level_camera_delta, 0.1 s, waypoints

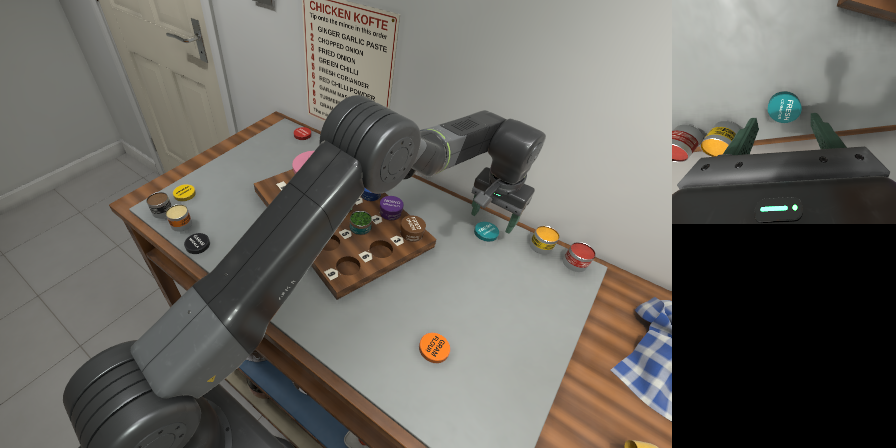R 365 638 644, 11 99 13, -75 0 66, 74. Base. Camera 701, 0 71 70, 100 0 0

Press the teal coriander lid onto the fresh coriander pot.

R499500501 B501500500
